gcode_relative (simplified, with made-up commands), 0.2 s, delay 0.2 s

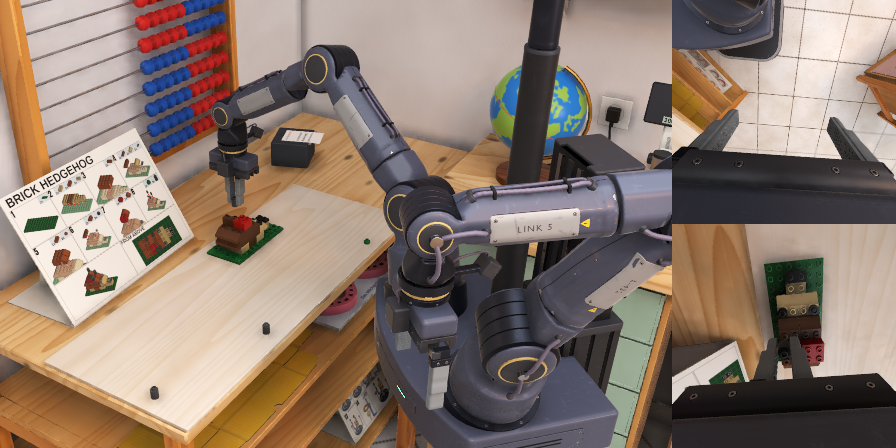R 351 -659 123, 0 0 -100, -71 70 0, 14. L 241 269 337, 0 0 -100, 0 100 0, 110. Base. Camera 565 1016 1021, -23 -83 -50, -97 26 1

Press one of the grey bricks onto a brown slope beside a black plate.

T1 G91 G1 X-0.2 Y-0.1 Z-9.5 A0.0 B0.0 C0.0 S0.4
